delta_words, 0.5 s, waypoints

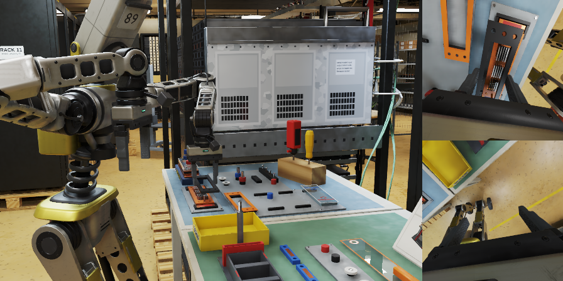R -170 194 884, 0 100 0, -21 0 -98, 110. L -28 369 1321, 0 100 0, -98 0 -19, 57. Base. Camera 424, 0 17 98, 100 2 0

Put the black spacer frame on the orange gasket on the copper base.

R right 0 L left 17 down 8 near 2 tipaway 0 close 10 B500500500
